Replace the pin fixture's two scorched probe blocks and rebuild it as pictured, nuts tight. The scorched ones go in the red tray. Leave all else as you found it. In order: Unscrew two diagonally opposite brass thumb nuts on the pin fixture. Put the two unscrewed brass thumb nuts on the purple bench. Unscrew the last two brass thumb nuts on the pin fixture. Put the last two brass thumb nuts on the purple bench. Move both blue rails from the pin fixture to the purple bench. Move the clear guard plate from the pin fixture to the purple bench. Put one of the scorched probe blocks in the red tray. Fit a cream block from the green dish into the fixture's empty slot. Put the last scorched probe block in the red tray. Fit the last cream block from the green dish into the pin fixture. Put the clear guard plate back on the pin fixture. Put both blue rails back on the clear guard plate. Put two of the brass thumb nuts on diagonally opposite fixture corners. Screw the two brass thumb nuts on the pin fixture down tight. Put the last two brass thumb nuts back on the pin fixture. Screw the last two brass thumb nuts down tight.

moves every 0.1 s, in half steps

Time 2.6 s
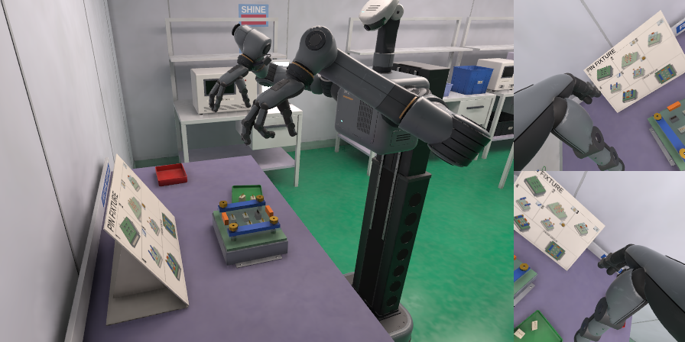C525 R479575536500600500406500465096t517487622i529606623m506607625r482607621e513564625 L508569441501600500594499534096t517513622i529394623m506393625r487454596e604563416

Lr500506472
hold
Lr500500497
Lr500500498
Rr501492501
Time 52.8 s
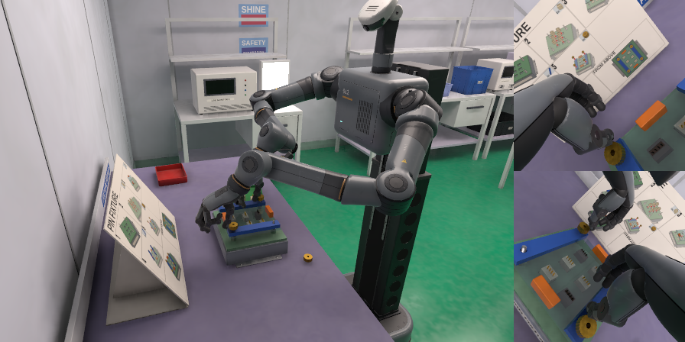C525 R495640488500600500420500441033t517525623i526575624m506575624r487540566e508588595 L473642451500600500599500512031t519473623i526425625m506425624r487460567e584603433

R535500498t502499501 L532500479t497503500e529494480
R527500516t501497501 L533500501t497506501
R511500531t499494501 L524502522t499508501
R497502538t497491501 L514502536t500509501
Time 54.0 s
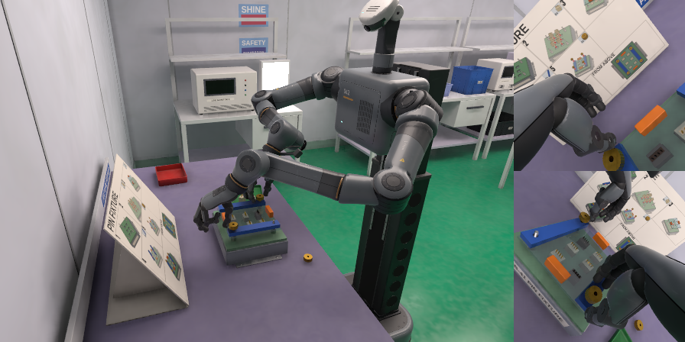C525 R502640496500600500415500448038t516518623i526572624m506572624r487540566e509590601 L471642453500600501599500512039t519481624i526425625m506425624r487460567e582603434

R512496492500522500500t501505500 L503500470t496501500
R500500500500514500500m500499500 L523500462t498501500
Rt501509499i500496500m500496499r500500498 L546502478
R502500500t500501500i500501500m500499500r500500501 L557500501
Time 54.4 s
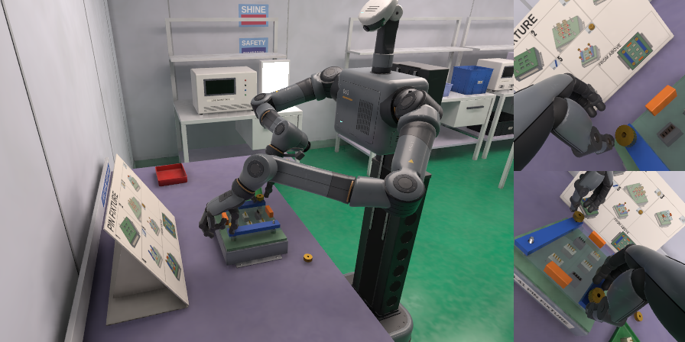C525 R503640495500600500410500456028t517525623i526569624m506569624r487540566e509592597 L478642447500600500599500512040t516481624i526425625m506425624r487460567e588603430

Ri500501500m500501500r500500501 L547498527
Rr500500501 L529498544500502500500t500497500i500503500m500503500
L515498540500516498500i500502500m500501500
R498500502 L509498525500534498500t501489498i500505499m500505499r500500498e505482487
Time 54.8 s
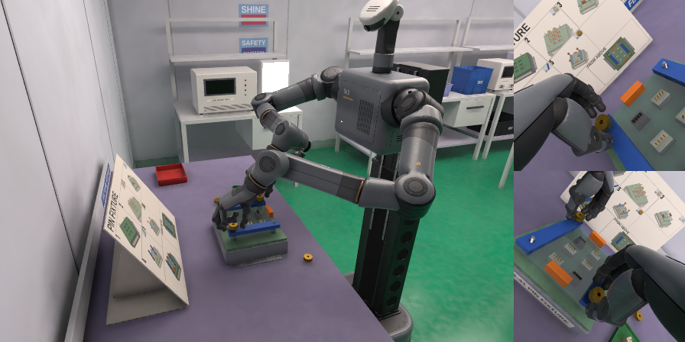C525 R503640496500600499410500455032t517523623i526571624m506571624r487540567e509592597 L484641455500600500600500503035t517479624i526427625m506427624r487460567e594604429

L504498509500556498500t500499500i500501500m500501500r500500501
L504500499500574498500t501492498i500505499m500505499r500500499
L501498496500584500500t500503501i500500501m500500501r500500501
L498498498500586500500
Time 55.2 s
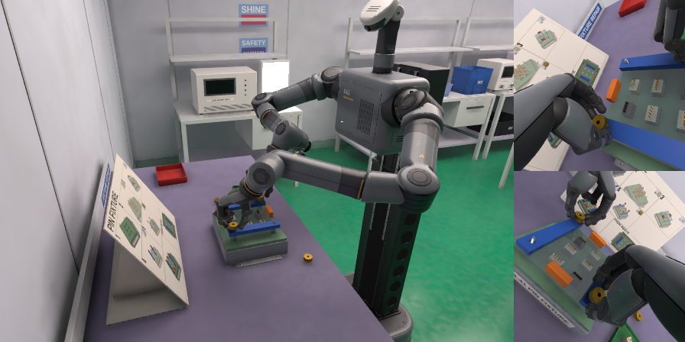C525 R503640495500600500411499455032t516522623i526571624m506571624r487540567e509592597 L484641455500600500586500450028t517474623i526430625m506430624r487460566e592597425

L498498498500588498500
L500498500500588498500i500499500m500499500
L500498500502586500500
L500496498502580500500
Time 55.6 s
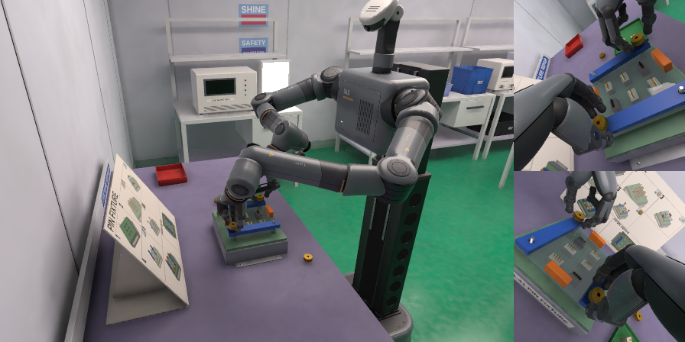C525 R503640495500600500410499455032t516522623i526571624m506571624r487540567e509592597 L484641455499600500538500407032t517477624i526429625m506429625r487460567e580593429

L500496500500550498500
hold
hold
L500500498500500500500
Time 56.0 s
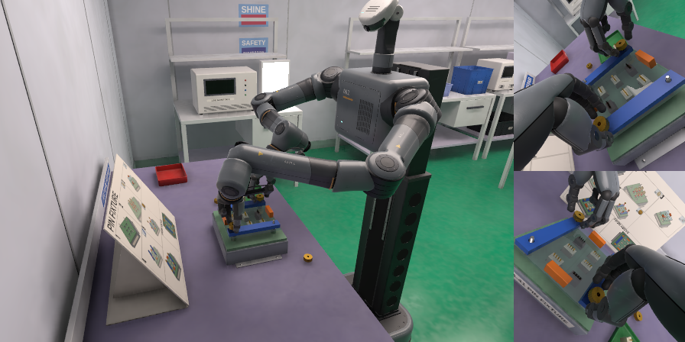C525 R503640496500600500410499455032t516522623i526571624m506571624r487540567e509592597 L484641455500600500524500403032t517477624i526429625m506429625r487460567e574591433

L500500500
Rt500503500i500498500m500498500 Lt500497500i500504500m500503500
R500502502t500505500i500496500m500496500 L500502500t500495500i499506500m500505500
R500504500500498500500m500496500 L500502498500498500500t500495500m500505500
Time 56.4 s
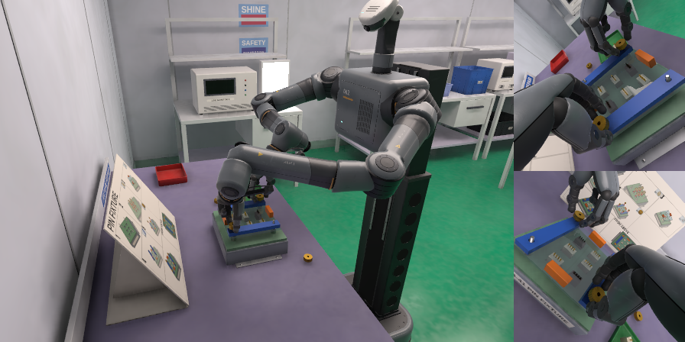C525 R503640496500600500411500455026t517526623i525568624m506569624r487540567e509592597 L484642455500600500524500403025t517474624i525433625m506432625r487460567e574591433

Rt500504500i500496500m500496500 L500502500t500495500i499506500m500505500
Rt500499500i500496500m500496500 Lt500496500i499506500m500505500
Ri500496500m500496500 Lt500501500i499506500m500501500
Ri500496500m500496500 Lt500497499i500502499m500502499
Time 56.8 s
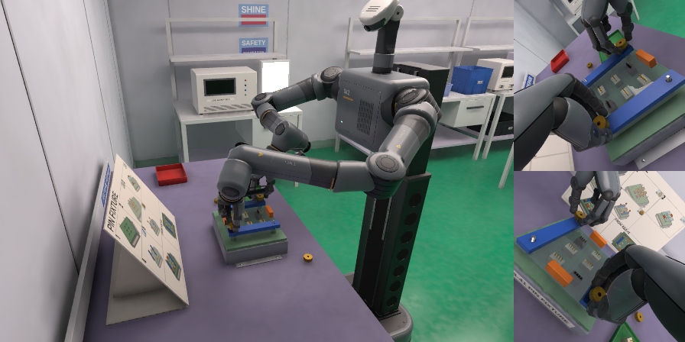C525 R503640495500600500411499455022t516526623i525564624m506565625r487540567e509592597 L484642455500600500525500403020t517473624i525438626m506435625r487460567e574591433

Ri500496500m500501500 Lt501491497i500504498m500504498r500500498
R500500500500494500500i500496500m500501500 L500500498500492500500t501486497i500505498m500506498r500500497
R502500500500460498500t501506499i500499499m500497499e495476530 L500500500500454500500t501488497
R502500502502424498500t501511498i500497499m500494499r500500497 L500500500500416502500r500500497
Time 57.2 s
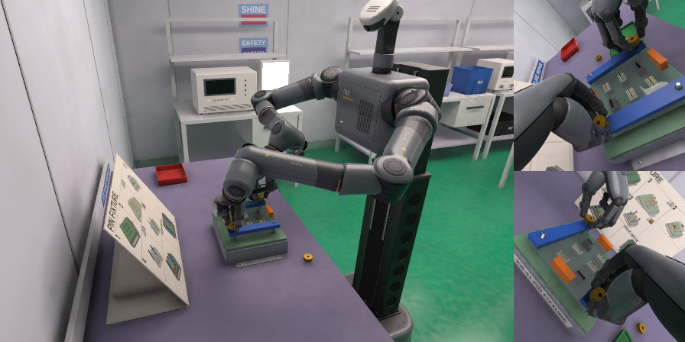C525 R503640495500600500422500437020t517526623i525562624m506564624r487540567e509590600 L484642455500600500547500412018t517471623i525437625m506435625r487460564e578592430

R501500504500412498500t501513497i500496498m500493498 L500500500500402502500i499507498m500506498r500500497
R501500504498408498500t500514496i500494498m500493497r500500497e496446544 L500500502500400502500t501487496i499508497m500507497
R499498504498410498500i499493498r500500497 L500500502502402502500t501486496i499509497m500508497r500500497e549540499
R497498503500414498500m500492497r500500497 L500500502502404502500
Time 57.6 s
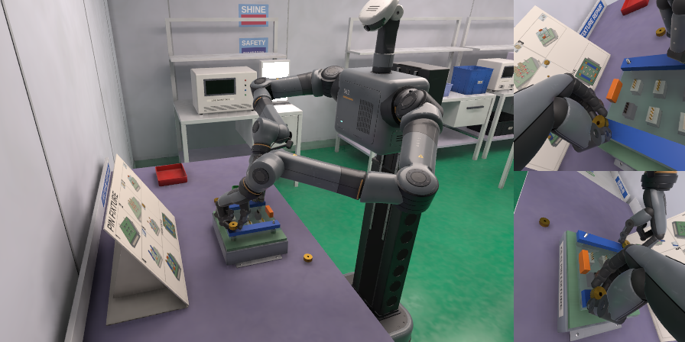C525 R503640496500600501480500402017t517529623i525562624m506564624r487540562e507578608 L484642455501600500595499467017t517470623i525438624m506435625r487460560e592597426

R495498503500418498500t500512497r500500497 L498498502502408502500m500508497r500499497
R495498503500422498500r500500497 L498498502500412502500
R496498501500422498500 L498498500500412502500
R496496501498418498500r500501497 L498498500500410502500r500499498
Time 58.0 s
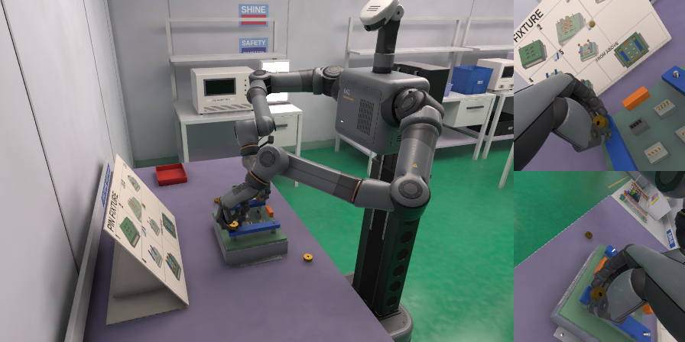C525 R503640496499600501539501408017t517529623i525561624m506564625r487540559e505570603 L484641455500600501594500534017t517470623i525438624m506435625r487459558e592606431

R496494501498414498500 L498498500498406500500
R496494499500410498500 L498496500498400500500e437518553
R496494499500412498500r500501499 L498496500498402500500
R498494498500444498500 L500496500498440500500
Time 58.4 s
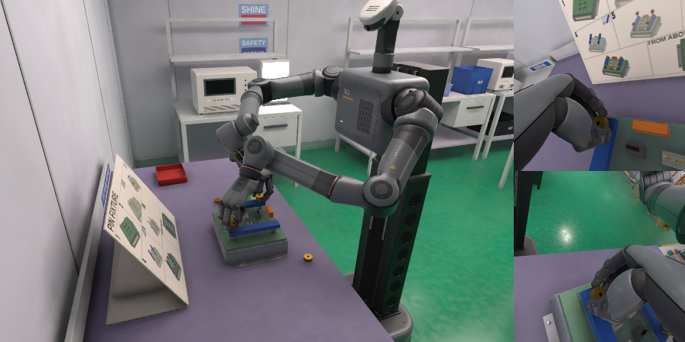C525 R503640496500600500586500448017t517529623i525561624m506564625r487542557e504575590 L483641455500600501551499586017t517470623i525438624m506435625r487458556e580611442

R500494498 L502494500498478500500
Lt500488497i500506498m500507497r500499500
R500496500 Lt500490498i500505499m500506498
hold
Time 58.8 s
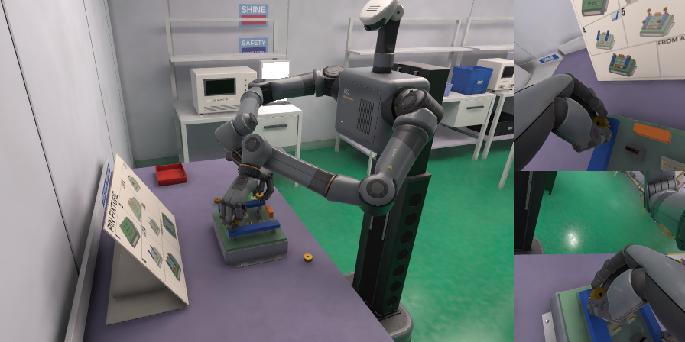C525 R503639496500600500588500452017t516529623i525561624m506564625r487542557e505575588 L484640455500600500547500588018t517471624i525438625m506435625r486457556e578612444

hold
hold
hold
L500498502
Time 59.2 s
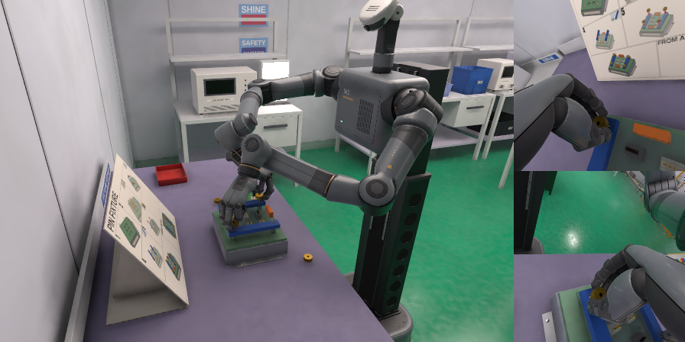C525 R503639496500600500588500452017t516529623i525560624m506564625r487542557e504575587 L484640455500600500547500588018t516471624i525438625m506435625r486457556e578612444

hold
hold
hold
R500490500 L502492500
R502482502i500496499m500491496r500501500 L500484500500502500500
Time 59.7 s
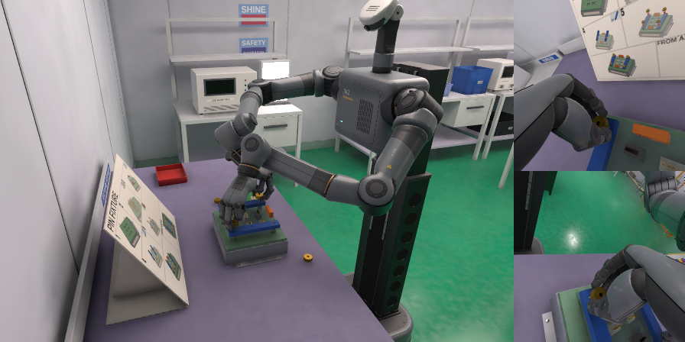C525 R503638496500600500588500452017t516529623i525560624m506564625r487542557e504575588 L484640455500600500547500588018t516471624i525438625m506435625r486457556e578611445

R509474512500504500500 L495478493500508500500e497484485
R517474524500510500500 L488476483500518500500
R524494540500516500500 L477482466500534500500
R533522555500522500500e507494577 L468492452500548500500
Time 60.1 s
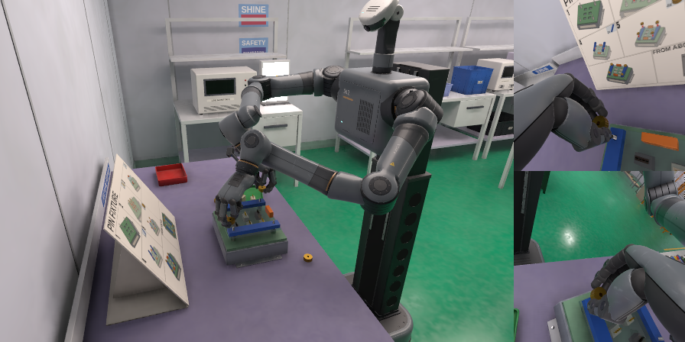C525 R506634501500600500584500446017t516529623i525561624m506564624r486543557e504573596 L480636451500600500560500580018t516471624i525438625m506435625r486457556e578608440

R538548558500528500500e512500581 L468516452500558500500t502488496i500506498m500507497
R536566558498530500500e518510576 L473538459500564500500t502486496
R535574555498530500500 L479556466500564500500t502485496i499507498m500508497
R531572552500528500500 L480566469500564500500
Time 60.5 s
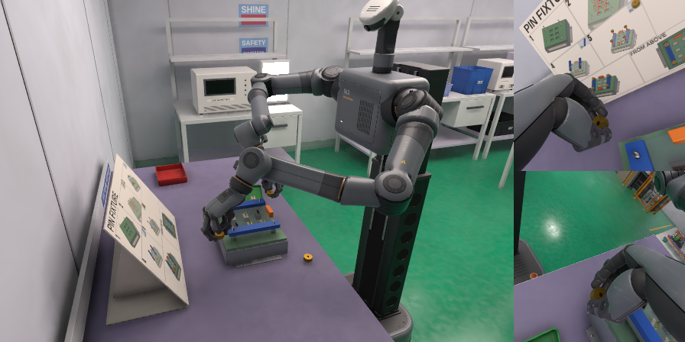C525 R514648514500600500570500428017t516529623i525561624m506564624r486543557e508574613 L474643442501600500589499545017t517470623i525438625m506435625r486457556e584604434

R527564543500524500500 L482572471500562500500t501485496
R521554532500518500500 L482572471502560500500
R512540519500510500500 L486562478502550500500
R505530507t501509498i500497499m500493497 L491550486500536502500
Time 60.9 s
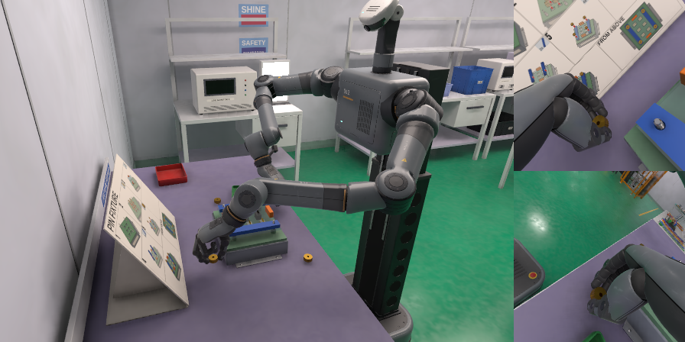C525 R518660521500600500559500419017t516529623i525561624m506564624r486543557e512578620 L470657436501600500600499503017t517470623i525438625m506435625r486457556e583603433

R502520502t500503499i500499499m500498499 L494538492500518502500
Rt500499500i500501500m500501500 L499530496t501489497i500506498m500506498
R500502500t500499500i500501500m500501500 L500518498t500496499i500502499m500502499
R500500500t500499500i500502500m500502500 L502510500500500500500t500501500i500499500m500499500
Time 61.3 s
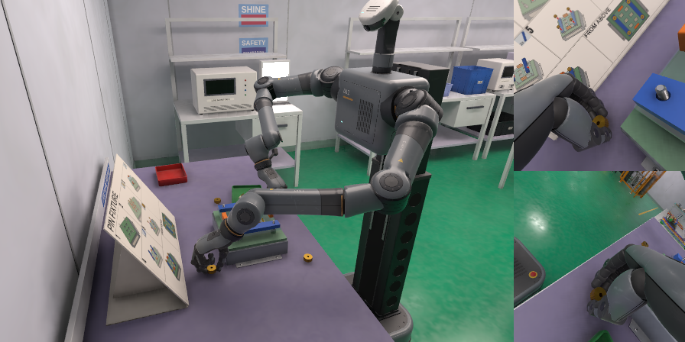C525 R518663521500600500559500419020t516527623i525562624m506565625r486543557e512579620 L470664435500600500600500495018t517471624i525438625m506435625r486457556e582604435

Rt500498500i500503500m500502500 Lt500501500i500499500m500499500
Rt500494500i501508500m500506500r500499501 Lt500502500i500498500m500498500
Ri501509501m500506500r500499505 Lt500502500i500498500m500498500
Rt501497500r500497507 Lt500505500i501493500m500495500r500501502
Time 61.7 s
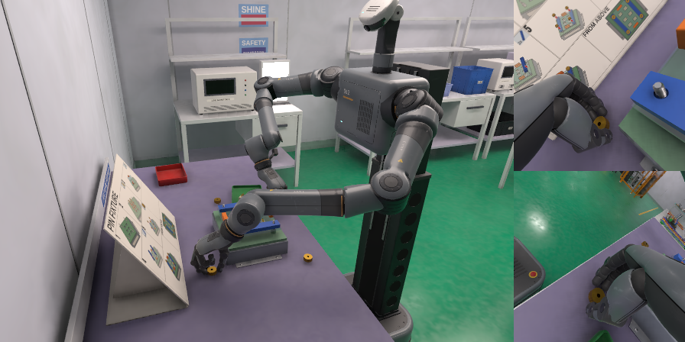C525 R518663521500600500559500419031t516522623i526569624m506570625r487542558e512579620 L470665435500600500600500495023t517473624i525436625m506433625r486457556e582604435

Rr500498507 Lt500506500i501492500m500494500r500501505
Rr500499505 Lm500496500r500503507
Lr500502507
R500496500r500500502 Lr500501505
